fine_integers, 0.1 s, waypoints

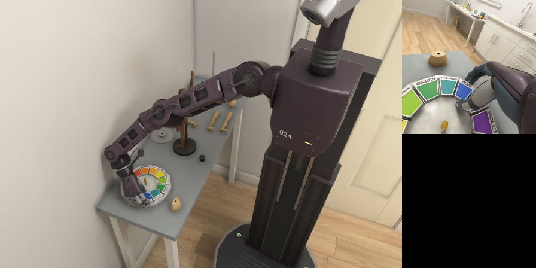R 289 -445 27, -24 26 -94, 69 73 2, 45, tips 13 8 105, 20 66 105, 6 64 105, -8 36 48, -18 35 43. Base. Camera 789 117 1042, -61 -39 -69, -54 84 0
28940,-44513,2745,-10337,-26117,-2172,4467,1304,766,10477,1995,6573,10529,595,6414,10521,-817,3583,4757,-1834,3494,4291,0,0,0

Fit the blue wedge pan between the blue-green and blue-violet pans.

28926,-44427,3336,-10502,-26472,-1869,5322,1303,522,10477,1999,7033,10526,537,7220,10530,-817,3483,5056,-1833,3396,4587,-36,-18,-1
